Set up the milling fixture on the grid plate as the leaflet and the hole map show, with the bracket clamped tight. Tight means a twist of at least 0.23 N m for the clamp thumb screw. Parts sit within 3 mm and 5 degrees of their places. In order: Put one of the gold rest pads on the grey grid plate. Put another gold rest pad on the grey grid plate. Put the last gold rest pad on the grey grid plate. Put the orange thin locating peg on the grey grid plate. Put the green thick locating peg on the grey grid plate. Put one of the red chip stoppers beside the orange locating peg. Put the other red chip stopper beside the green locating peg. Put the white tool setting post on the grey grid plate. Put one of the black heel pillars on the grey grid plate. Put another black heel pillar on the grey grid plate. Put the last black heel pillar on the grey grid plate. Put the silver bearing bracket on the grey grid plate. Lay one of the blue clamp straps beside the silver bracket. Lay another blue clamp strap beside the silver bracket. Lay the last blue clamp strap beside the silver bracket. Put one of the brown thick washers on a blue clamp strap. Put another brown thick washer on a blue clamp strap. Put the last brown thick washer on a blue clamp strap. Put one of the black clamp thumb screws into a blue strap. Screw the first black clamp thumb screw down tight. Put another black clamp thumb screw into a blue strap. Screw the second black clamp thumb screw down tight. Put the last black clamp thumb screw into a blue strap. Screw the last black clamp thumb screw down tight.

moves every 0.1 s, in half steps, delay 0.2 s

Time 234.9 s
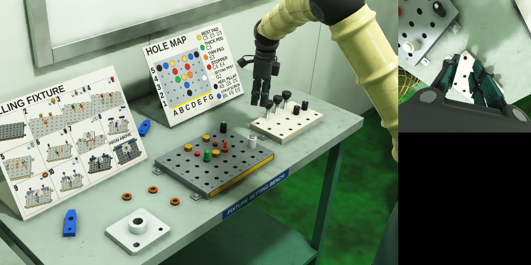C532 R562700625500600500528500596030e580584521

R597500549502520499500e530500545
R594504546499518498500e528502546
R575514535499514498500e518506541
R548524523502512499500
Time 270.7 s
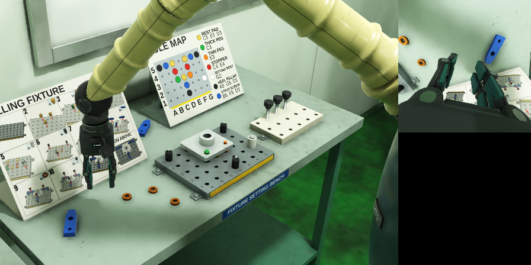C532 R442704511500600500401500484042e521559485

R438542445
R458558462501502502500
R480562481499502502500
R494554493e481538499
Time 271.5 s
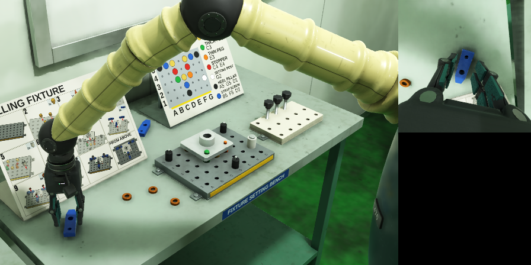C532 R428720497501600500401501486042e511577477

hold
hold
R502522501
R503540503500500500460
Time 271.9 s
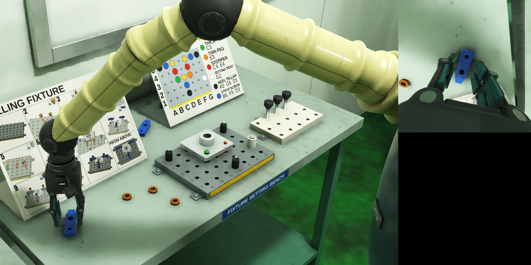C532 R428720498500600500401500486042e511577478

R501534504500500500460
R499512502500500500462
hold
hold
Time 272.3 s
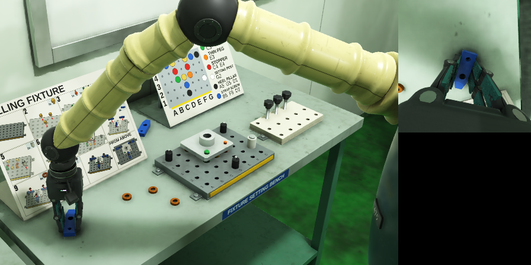C532 R428725498500600500401500487028e509581479

hold
R502482499500508500500
R502462499500518500500
R502446501501528502500
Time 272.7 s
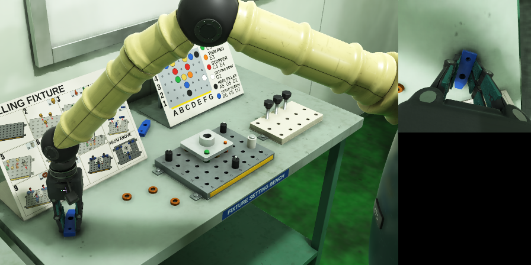C532 R428725498501600500401501489028e510580479

R507444504500536500500
R511444509500538500500e516470470
R512450513500538500500e517470472
R518454518501538498500
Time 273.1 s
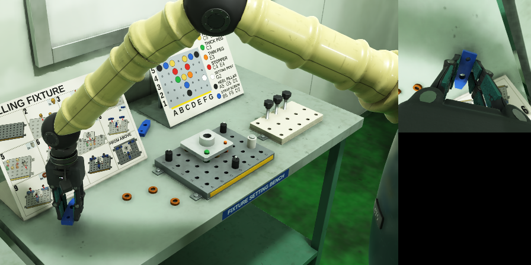C532 R429713499500600500401500513028e513573474

R522458525499538498500
R527466530500536500500
R532476532500536500500
R533482534502538499500
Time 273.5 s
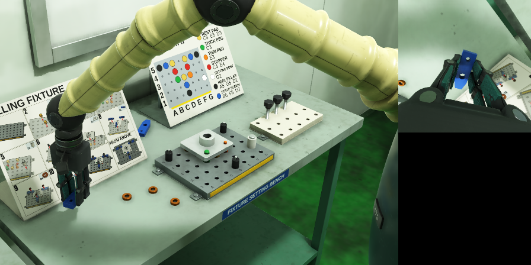C532 R434705504500600500409500540028e517566472

R533488534500538500500e508488491
R535492536500538500500
R536494538500538500500
R536496538499536498500
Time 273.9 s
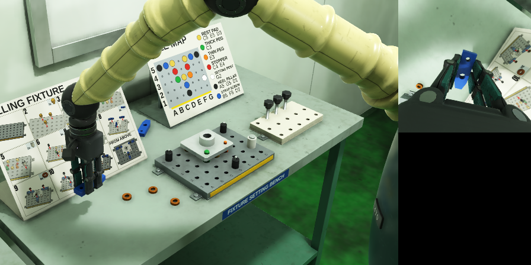C532 R441702512500600500424500565028e519563471

R536498539499538498500
R536498538502538499500
R536496538502538499500e503496495
R535496536500536500500e503498495
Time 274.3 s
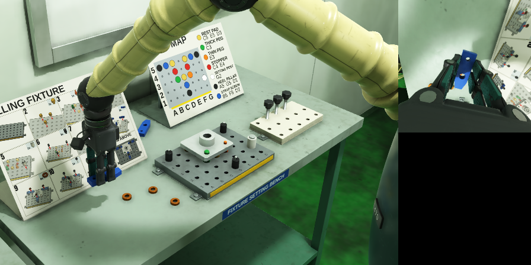C532 R448702521500600500445500583028e520561472

R535496536500536500500
R536498538499538498500
R536496538499538498500
R537498535502536499500
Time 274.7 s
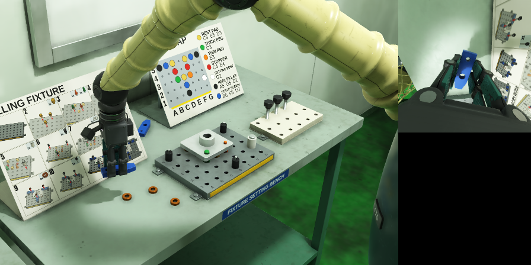C532 R456702529500600500470500596028e521560472

R536496538502536499500
R536496538500538500500e499500502
R536498538500538500500
R535498536500538500500
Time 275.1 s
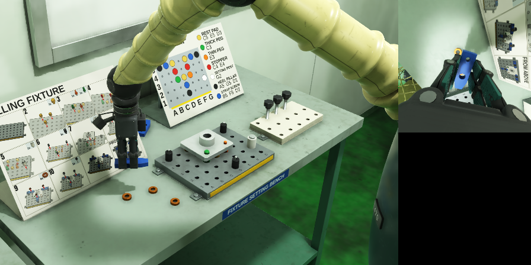C532 R463702536500600500494500600028e521559473

R536496538500538500500
R536496538500536500500
R538498537499536498500e497506503
R535498536499538498500
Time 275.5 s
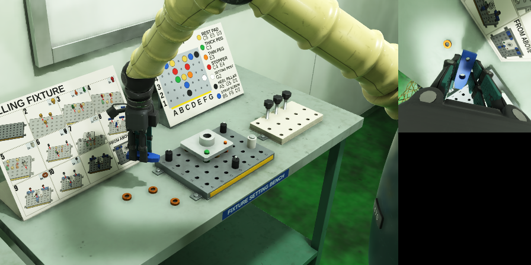C532 R471701545500600500526500597028e521559476

R535496536502538499500
R536496538502538499500
R536496538500536500500
R535498536500536500500e495506512
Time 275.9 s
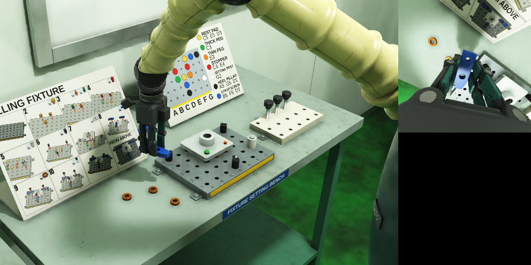C532 R479701553500600500552499585028e520560477

R536498538500538500500e494508508
R535496536500538500500
R536496538500538500500
R538498537500538500500
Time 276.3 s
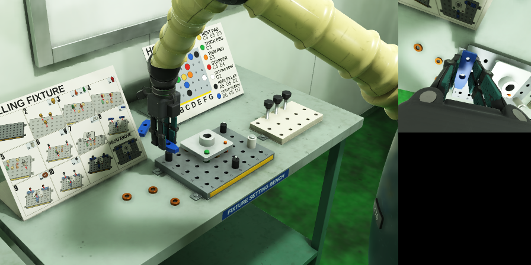C532 R485701561500600500572500570028e520561479

R538498537500538500500
R535496536500536500500e493510512
R533496536502536499500
R535496536502538499500
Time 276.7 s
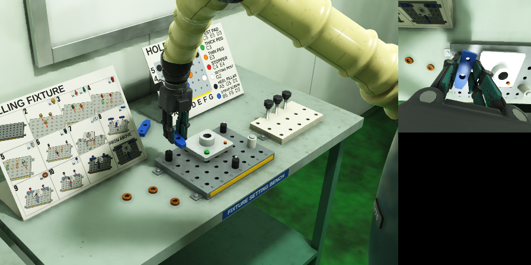C532 R493701569500600500588500547028e519561484

R538498537500538500500
R538498537500536500500
R536498538500538500500e493514519
R535496536500538500500e491516519
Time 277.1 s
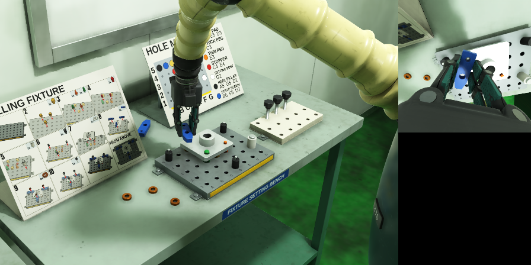C532 R501701577500600500598500520028e518563487

R535496536500538500500e494512523
R536496538500538500500e495512524
R536498538500536500500
R536496538500536500500
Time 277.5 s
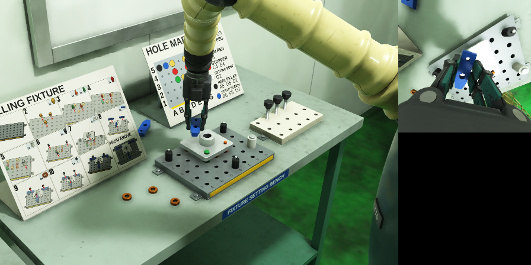C532 R508700585500600500600500492028e517566492

R535496536500538500500
R535496536502538499500e494516523
R535498536502538499500e492522523
R535502536500536500500e496516528
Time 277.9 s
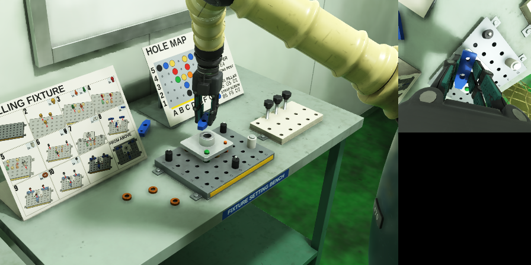C532 R516700593500600500593500464028e516568498

R535504536500536500500e497516534
R533508536500536500500e495520533
R530514531500534500500e494524531
R517524516500522500500e492526523
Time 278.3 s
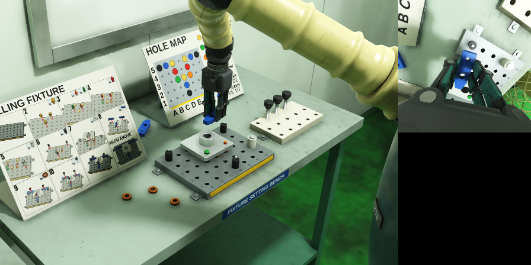C532 R524701602500600500578500437028e514572506

R508530506502510499500e494518516
R502520499502504499500e496512509
Re499504502
hold
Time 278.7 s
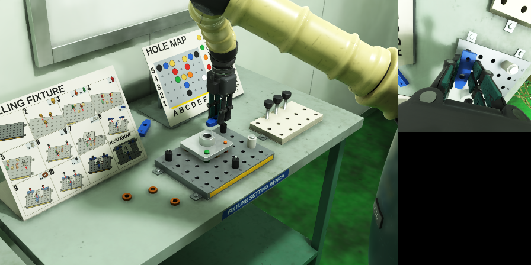C532 R526707605501600500571500429028e513576509

hold
hold
hold
R499502498
R499504498
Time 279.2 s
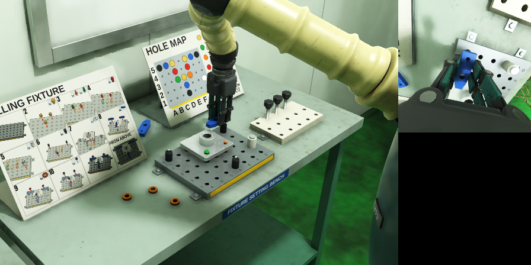C532 R526707605501600500570500429028e513577509

hold
hold
R502498499
hold
hold
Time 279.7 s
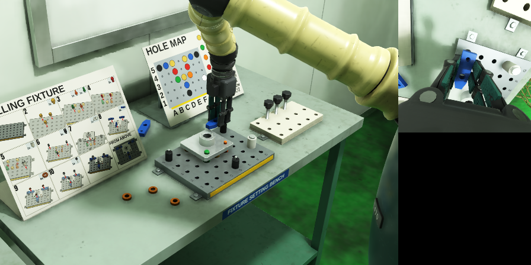C532 R526708605501600500571500429028e513577510

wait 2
R501498498
R501502498
R499506498
R499508498
R499506498
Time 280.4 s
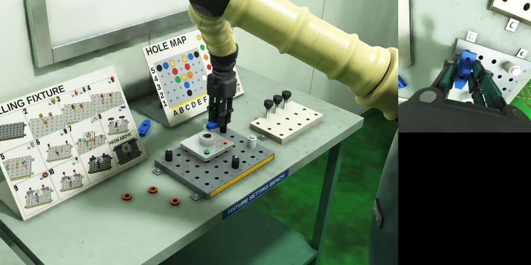C532 R526709605501600500571500429028e513577510

R502506499
R502506499
R501506498
hold
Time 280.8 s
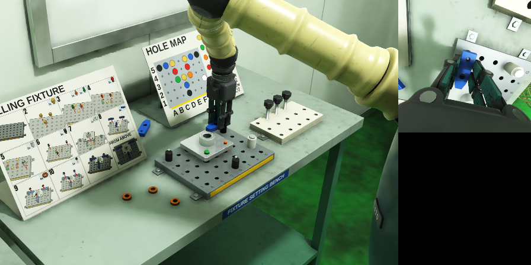C532 R526711605501600500571500429028e513578511

hold
R499500498500500500515
R500500500500500500508
R500498500
hold
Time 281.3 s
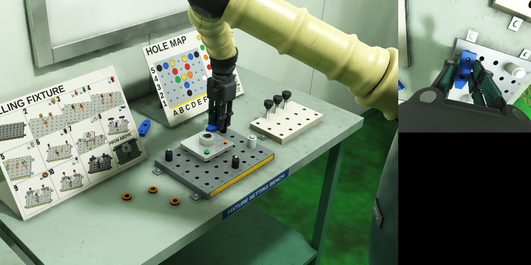C532 R526711605500600500570500429029e513578511

R501494498e499502496
R501488498e500498494
R499464498e504484486
R496438501500498500500e510468478
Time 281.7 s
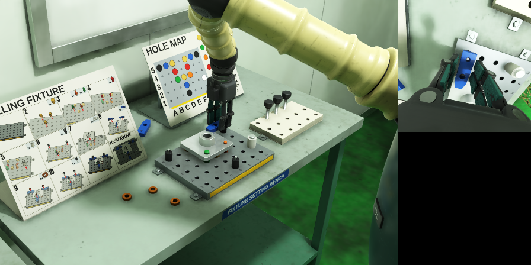C532 R526711604500600500570500429036e513578511

R490412501500496500500e514460469
R479400500500494500506e516458462
R461400503e514464461
R444410508500496500500e508478469
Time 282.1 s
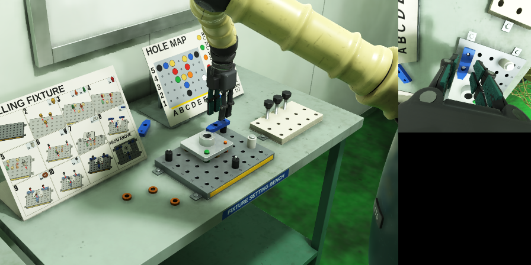C532 R525696605500600500572500430036e515570504

R423436514500496500500e499498482
R406462519500496500500e491516496
R397486524499496498500e484530511
R394496529500494500500e483538521
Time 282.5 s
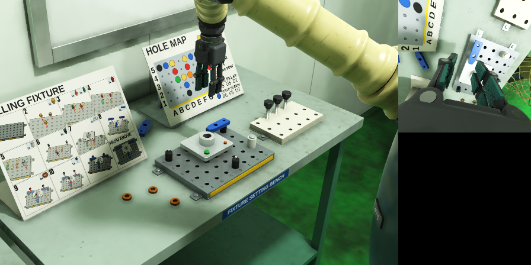C532 R511680607500600501574500433042e516569499

R394500531e483542528
R397500532499496502500e485542535
R396500536501494502500e488542543
R397502540e490546551
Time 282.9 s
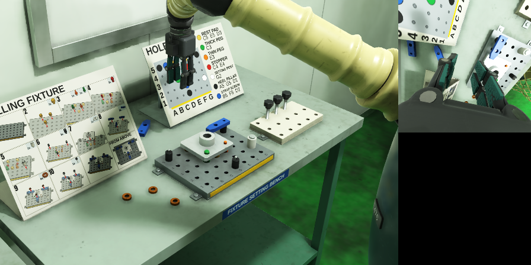C532 R488678613501600500576499435042e512577505

R398502544501496502500e492550559
R399500548501496502500e497552568
R402502551501494504500e501556575
R406504550e503562582
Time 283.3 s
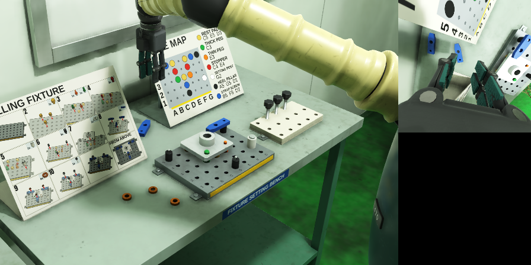C532 R466678622502600500578499438042e510588517

R418512547501496504500e507564581
R434522540
R463542523501498504500
R486560508
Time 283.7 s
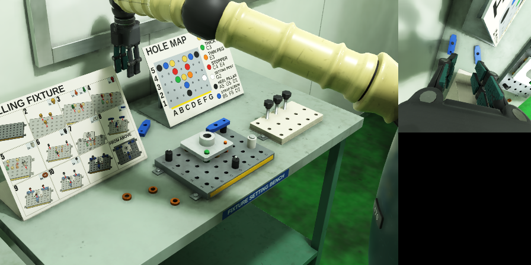C532 R449679631502600500580499440042e511599530

R498584499
R500594500501500504500e492552502
R499588502503500503500
R494568508506500505500
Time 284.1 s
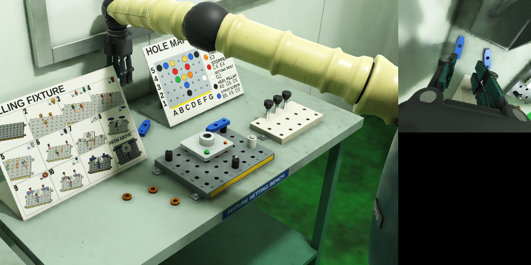C532 R444695634500600501580500441042e511612537

R485560515509500510500
R481564520515500515500
R482556516512500513500
R488540508
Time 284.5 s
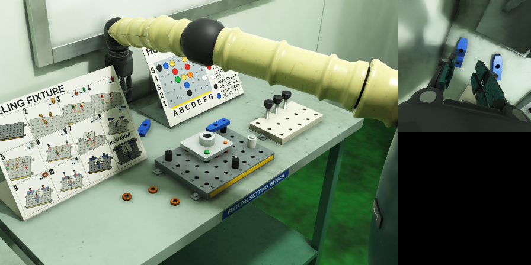C532 R442711637495600505580507441042e510621538

R496520501503500503500
R500508500
hold
hold
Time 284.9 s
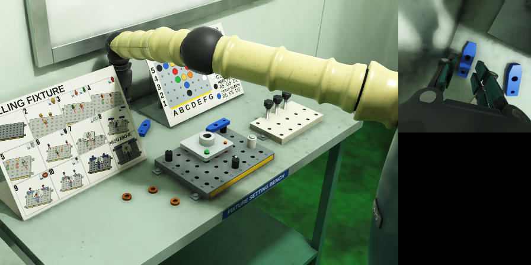C532 R440719638491599510580513441042e510624538

R499522498e498520501
R501540496500500500460e499530502
R501534498500500500460e501522504
R500510500500500500460e501510504
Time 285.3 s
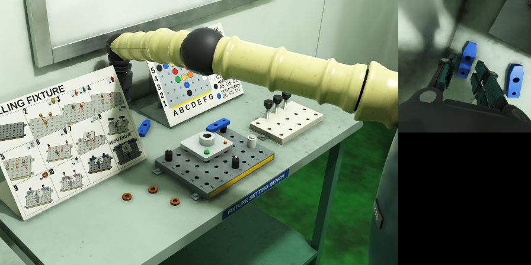C532 R440722638491599510580513441042e510627539

hold
hold
hold
hold
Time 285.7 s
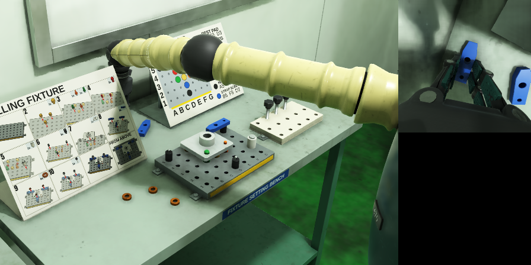C532 R440725638491599510580513441028e510628539

hold
R503482495499500498500
R508462491497500497500
R515438481491500490500
R523424472486500487500
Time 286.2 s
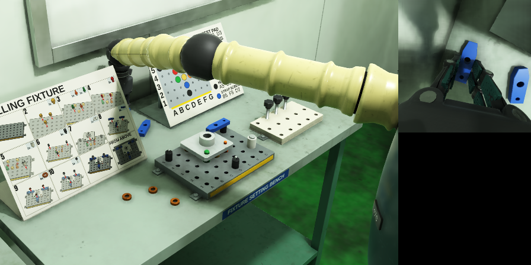C532 R440723638492599509580512441028e510628539

R519426478488500489500
R509432489494500493500e500468494
R503420495e498464492
R499400498e504446493
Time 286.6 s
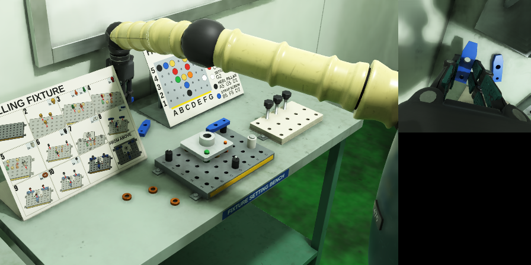C532 R444709634499600502580502440028e510618538

R501392498e505446496
R503394497e505448496
R505424490498500499500
R513452480
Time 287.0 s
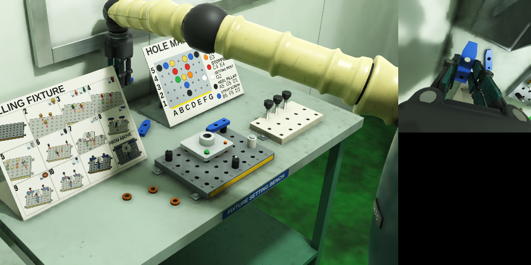C532 R444689634499600501580501440028e511608536

R532474453499502498500
R550480427499504498500
R560484412501504498500e485442390
R565488408501506498500e489448391
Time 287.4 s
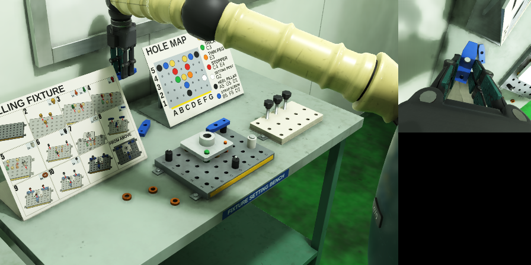C532 R450680625499600500579500439028e510594523

R564496411499506498500e495452397
R562500413499506498500e501454402
R564500413504504501500e505456396
R564496411508504506500e512454390
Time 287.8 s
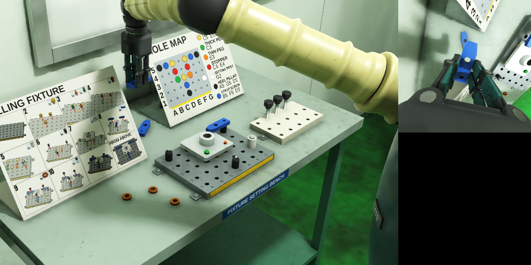C532 R463679609499600500577501437028e509585506

R565494408510506507500e515458387
R564498411510506507500e520464390
R560508414510506505500e531452412
R560520418507506504500e545426447
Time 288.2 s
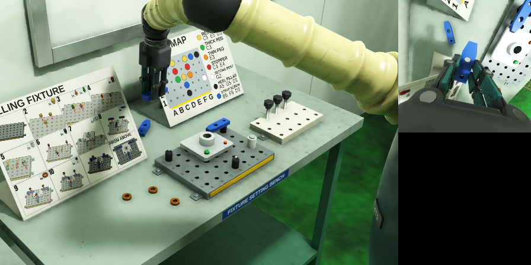C532 R476679590494600507575509434028e511575483

R554542428503504503500e548418494
R543566442500504500500e540430536
R527586463498506499500e519464557
R513594480e495504554
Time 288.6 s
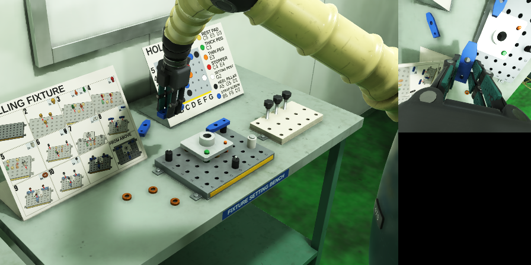C532 R489686574490599512572515432028e520562471

R507582488498502501500e482526539
R502556493501502502500e483524528
R501528498
R502512499
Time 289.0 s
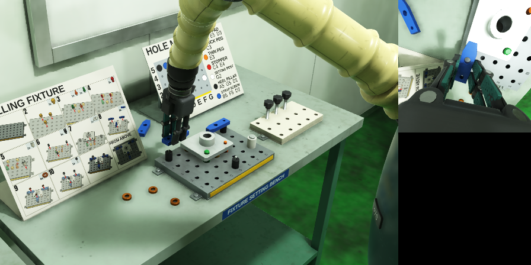C532 R491704570491599511570514430028e520560482

hold
R500500500
hold
hold
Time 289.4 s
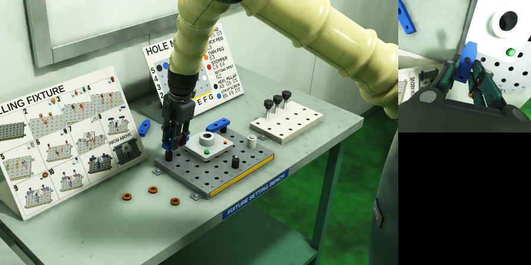C532 R491708570491599511570515430028e519562485

hold
R501498498
R501500498
R501502498
R499506498
R500508500
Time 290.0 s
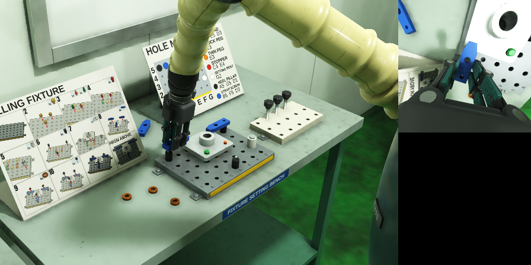C532 R492708570491599511570515430028e519562485

R500508500
R502508499
R502508499
R500506500
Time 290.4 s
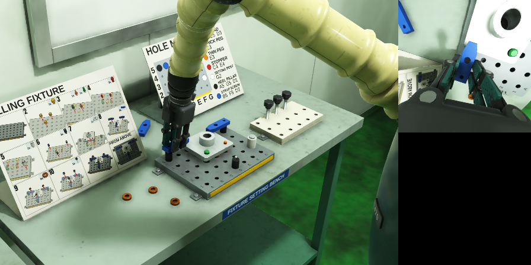C532 R491710570491599511570515430028e518563486

hold
hold
R499500498500498500514
R499500498498498501508
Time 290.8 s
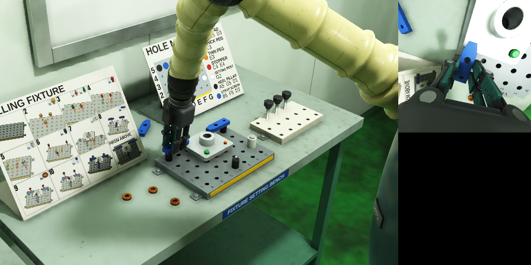C532 R492711570491599512570515430028e518564486

R500498500498500501500
R502496499
R502494499
R500490500
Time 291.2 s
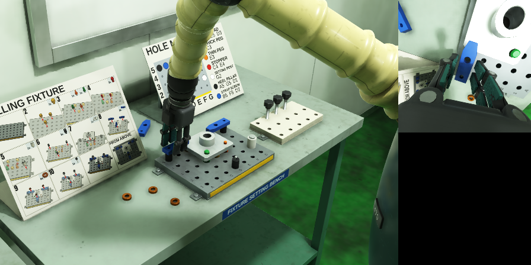C532 R491711570491599511570514430036e518563486

R499480502
R494472508502496499500
R484472530502488499500
R469480553501482498505e494514529
